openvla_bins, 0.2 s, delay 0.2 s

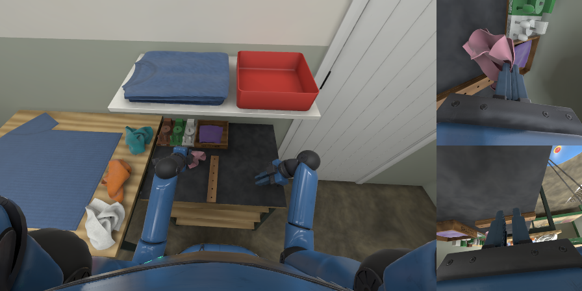R 177 151 759, -60 44 67, -5 81 -58, 15. L -136 31 790, 13 -20 97, 12 -97 -22, 3. Head 3 54. Camera 794, 0 -58 -81

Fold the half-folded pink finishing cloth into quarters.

128 128 128 128 128 128 42 130 119 122 137 127 125 0 128 128
